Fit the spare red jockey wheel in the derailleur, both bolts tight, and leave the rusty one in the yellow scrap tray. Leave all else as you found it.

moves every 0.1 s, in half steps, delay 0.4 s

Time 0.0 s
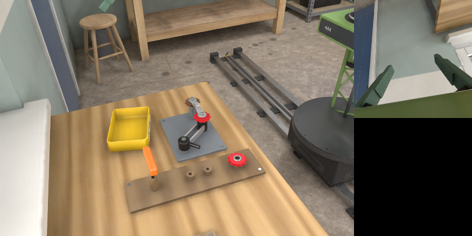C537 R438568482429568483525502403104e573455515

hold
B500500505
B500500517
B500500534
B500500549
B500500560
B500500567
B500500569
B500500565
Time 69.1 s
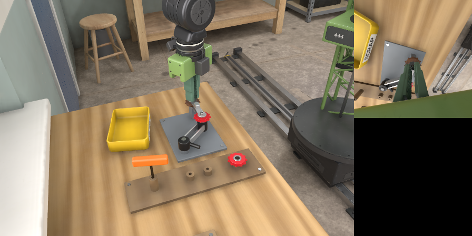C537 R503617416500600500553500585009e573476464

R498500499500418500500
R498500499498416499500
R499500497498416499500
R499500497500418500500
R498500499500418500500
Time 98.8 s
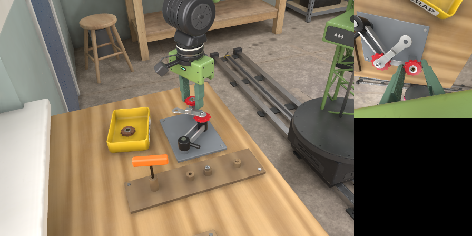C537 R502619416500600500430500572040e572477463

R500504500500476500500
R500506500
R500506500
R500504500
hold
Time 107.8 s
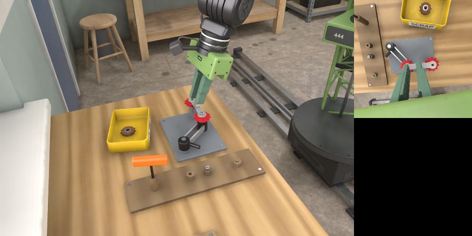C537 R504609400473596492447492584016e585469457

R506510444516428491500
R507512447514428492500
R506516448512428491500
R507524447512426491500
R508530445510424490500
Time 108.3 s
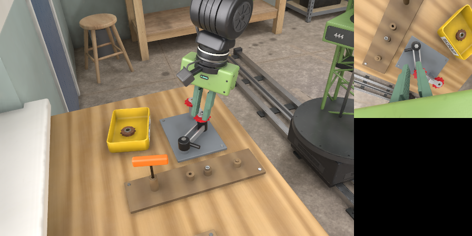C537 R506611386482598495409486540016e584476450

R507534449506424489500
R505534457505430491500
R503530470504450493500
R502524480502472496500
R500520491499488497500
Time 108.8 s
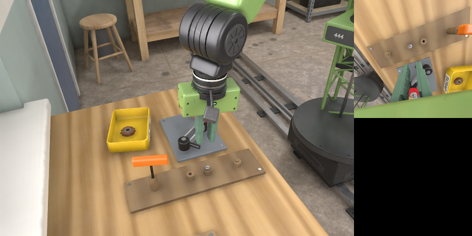C537 R508616371494600499405494471016e580488439

R502518496
R500514500
hold
hold
hold
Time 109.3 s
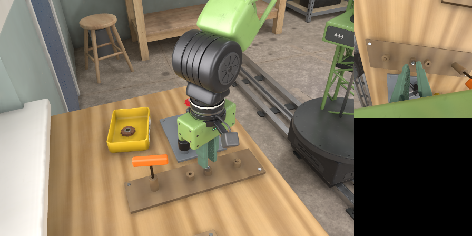C537 R508624364500600500423500436016e577498433

R500506500
R500512500
R500516500
R500514500
R500510500
hold
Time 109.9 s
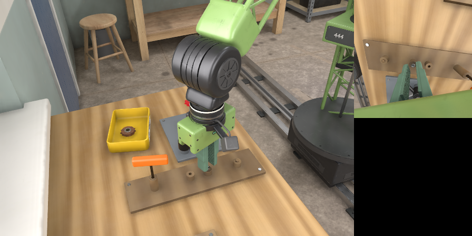C537 R508626364500600500423500436016e576500432

R500502500500500500492
R500502500500500500492
R500502500500500500492
R502502501500500500487
hold
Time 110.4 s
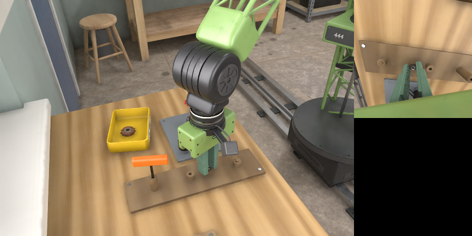C537 R508628364500600500423500436016e576500432

hold
hold
hold
R500494500
R500488500
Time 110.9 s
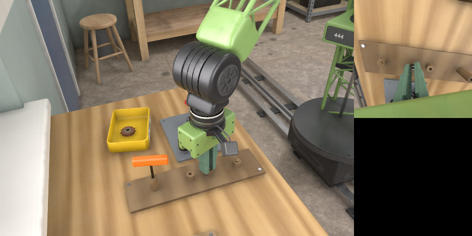C537 R508628364500600500423500436009e576500432

R500480500
R500476500
R500466509
R497454521500498500500
R497442539500496500500
R494442556500490500500
R492458569500466500500
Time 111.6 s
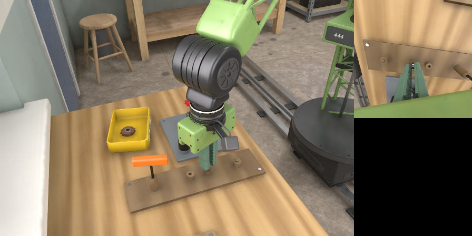C537 R508625364500600500423500436009e577498433

R490478577501440498500
R490492584503430499500
R490496593502428501500
R492498594500428500500
R490500593500430500500
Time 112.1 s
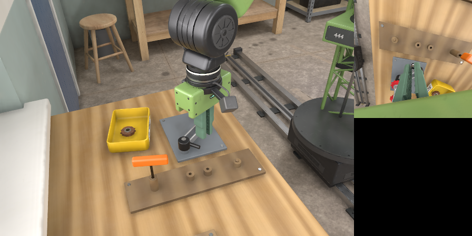C537 R507611376500600499432499427009e579486443

R489500590500432500500
R489500586500434500500
R491504566502448501500
R496508544503466499500
R497514521501482498500
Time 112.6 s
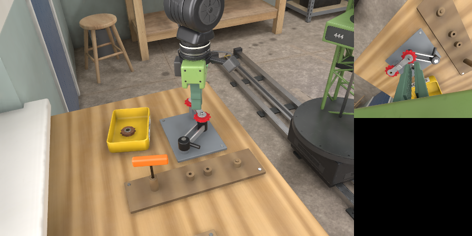C537 R504610403500600500498500400009e577475459

R498518508
R500514500
hold
hold
R500500500
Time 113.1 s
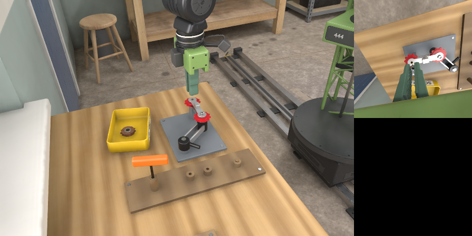C537 R503612416500600500533500406009e575474465

hold
R500504500
R500508500
R502510501
R502510501
R500508500
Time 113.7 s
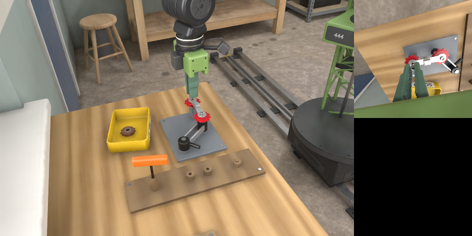C537 R503614416500600500533500405009e574474464

R498510499
hold
R500510500
hold
hold
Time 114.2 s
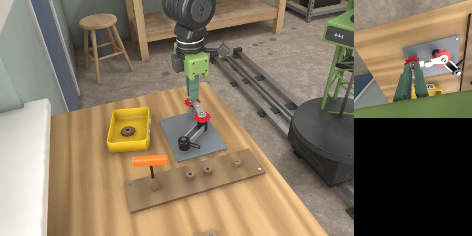C537 R503616416500600500533500405009e573475464

R500504500
R500498500
hold
hold
R498502499
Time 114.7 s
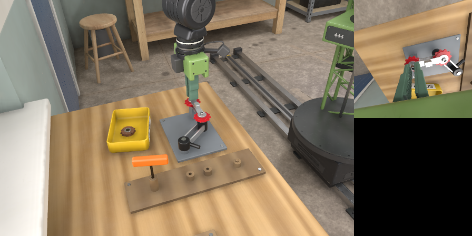C537 R503616416500600500533500405009e574475464

hold
R499504502
R500506500
R500508500
hold
hold
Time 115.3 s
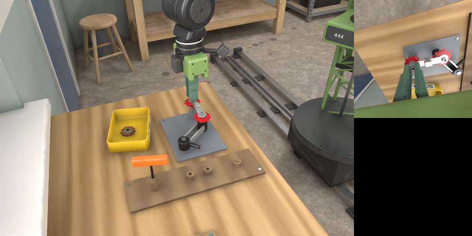C537 R502616416500600500533500405009e573475464

R500502500500526500500
R500502500500554500500
R500502500500572500500
R500502500502580501500
R500502500502582501500
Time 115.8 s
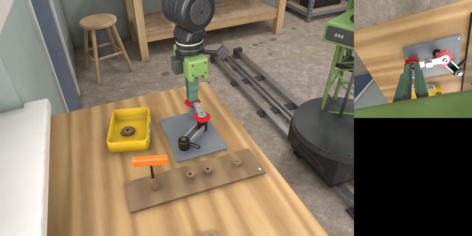C537 R502617416500600500533500405009e573476464

R500502500499582502500
R500502500499584502500
R500502500500584500500
R500502500500582500500
R500502500500582500500
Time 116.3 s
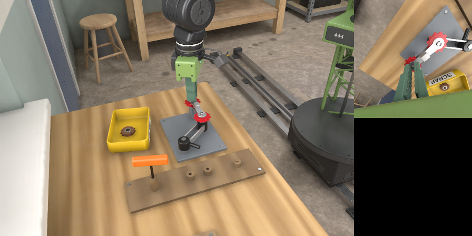C537 R502617416500600500462500407009e573476464

R501502498500582500500
R501500498500584500500
R498500499500584500500
R498500499500582500500
R498500499499582502500
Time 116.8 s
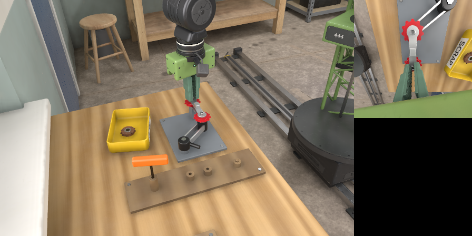C537 R502617416500600500408500461009e573476464

R499500497499582502500
R498500499500582500500
R498500499498584499500
R498500499499584502500
R498500499499582502500
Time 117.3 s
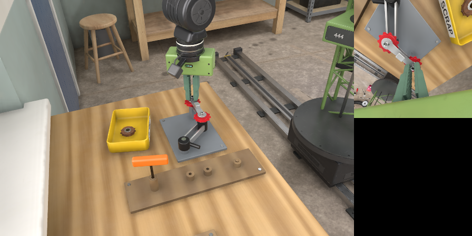C537 R503617416500600501405500530009e573476464

R498500499500582500500
R498500499500582500500
R498500499499582502500
R498500499499584502500
R498500499500584500500
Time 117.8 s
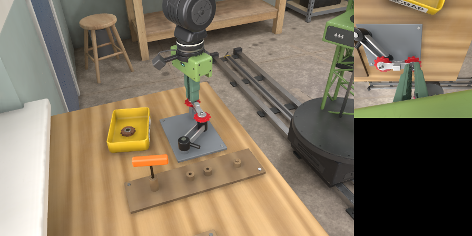C537 R503617416500600500460500592009e573476464

R498500499500582500500
R498500499499582502500
R498500499499582502500
R497500501500584500500
R497500501500584500500
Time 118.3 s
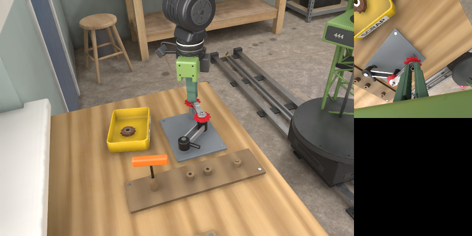C537 R503617416500600500529500596009e573476464

R498500499500582500500
R498500499500582500500
R499500502499582502500
R499500502501582503500
R500500500500584500500
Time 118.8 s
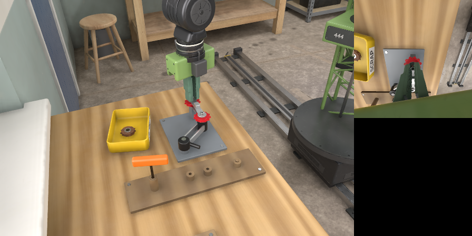C537 R503617416500600500591500541009e573476464

R500500500500582500500
R500500500500574500500
R500500500500558500500
R500500500500532500500
hold
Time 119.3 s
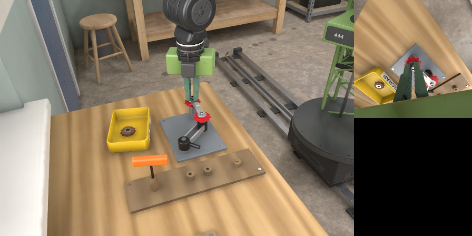C537 R503617416500600500596500472009e573476464

hold
R500500500500500500510
R500500500500500500507
hold
hold
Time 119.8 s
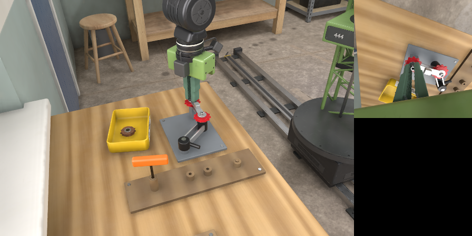C537 R502617416500600500576500435009e573476464

hold
R500500500500482500500
R500500500500456500500
R500500500500436500500
R500500500500424500500
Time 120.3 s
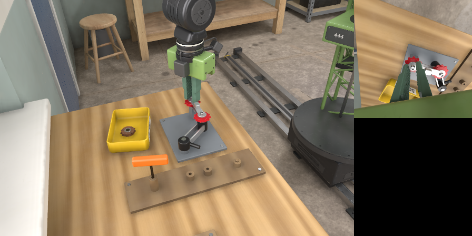C537 R502617416500600500576500435016e573476464

R500500500500420500500
R500500500500420500500
R500500500500420500500
R500500500500420500500
R500500500500420500500
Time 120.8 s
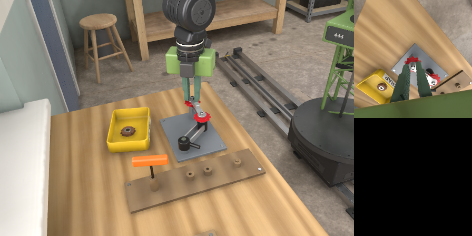C537 R502617416500600500599500488016e573476464

R500500500500420500500
R500500500500418500500
R500500500500418500500
R500500500502420501500
R500500500502420501500
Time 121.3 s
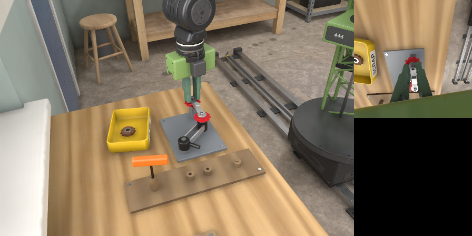C537 R502617416500600500581500559016e573476464

R500500500501420498500
R499500502501420498500
R500500500500420500500
R500500500500420500500
R500500500500420500500
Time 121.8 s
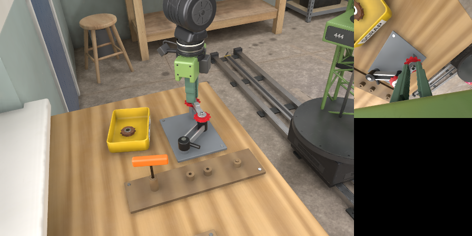C537 R503617416500600500517500598016e573476464

R500500500500420500500
R500500500500418500500
R500500500500418500500
R500500500500420500500
R500500500500420500500
